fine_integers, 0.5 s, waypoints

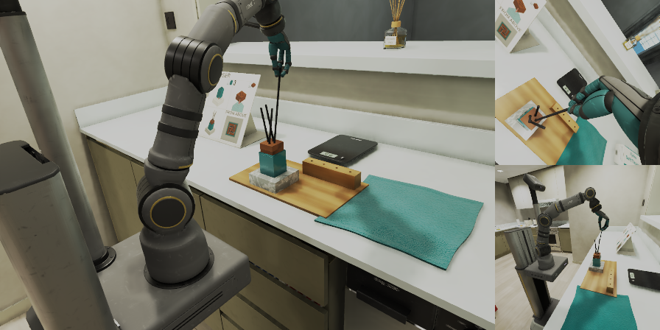R 512 86 1246, -17 0 -99, 98 8 -17, 0, tips 13 35 105, 18 44 105, 3 46 105. Base. Camera -208 -547 1416, 61 67 -42, 71 -70 -9
51219,8648,124570,-20373,-22175,1729,0,1312,3492,10460,1824,4405,10498,346,4649,10530,0,0,0

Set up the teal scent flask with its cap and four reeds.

50305,9330,118034,-20290,-22097,1769,0,1295,3537,10429,1805,4321,10525,350,4577,10493,3,4,0
